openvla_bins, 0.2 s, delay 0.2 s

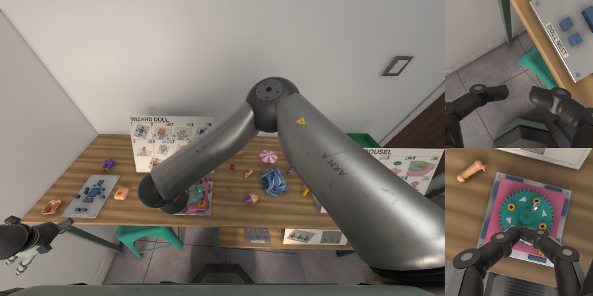R -146 178 603, -9 22 97, 96 -25 15, 0, tips 0 -7 144, 23 95 136, 0 6 146, -23 96 135. L -596 317 533, -37 43 83, 58 -59 56, 20, tips 0 20 129, 23 -103 129, 0 -18 130, -23 -103 129. Base. Head 0 46. Camera 677, 0 -69 -72

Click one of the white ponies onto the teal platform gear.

128 128 128 128 128 128 37 128 124 128 128 128 128 128 130 128 128 128 128 128 128 128 128 128 128 42 128 128 128 128 128 128 128 128 128 128 128 128 128 128 128 128 128
